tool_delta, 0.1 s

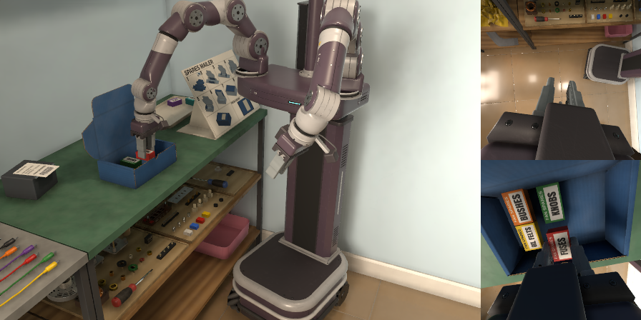R -320 654 1388, -8 100 6, 47 -2 88, 34. L 89 520 999, -40 87 28, 64 4 77, 25. Base. Camera 731, 0 44 90, 100 0 0

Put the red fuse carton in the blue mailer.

R496496539502500499489 L500500500500500500500 B500500500
